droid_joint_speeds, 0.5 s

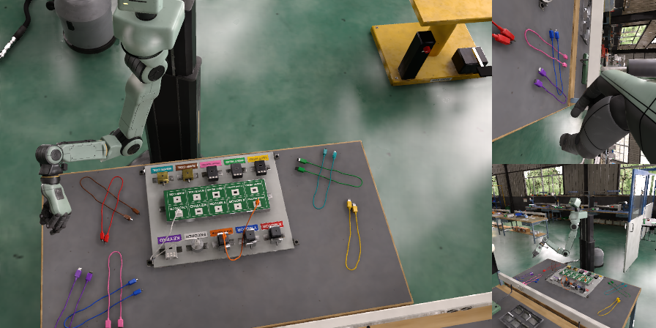R joints 38 14 116 43 -89 -100, 602 -229 986, 63 -36 -69, 49 87 -1, 19, tips 20 30 149, 20 83 150, 8 52 89, -14 48 80. Torso joints 644. Base. Camera 1152 475 2754, -48 -4 -87, -22 97 8

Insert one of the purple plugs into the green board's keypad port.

[-0.46, 0.50, -0.54, -0.13, -0.44, 0.36, 0.97, 0.003, 0.023, -0.004, 0.003, -0.022, -0.004, 0.000, 0.000, -0.004, 0.000, 0.000, -0.003, 0.000, 0.000, 0.000, 0.000]
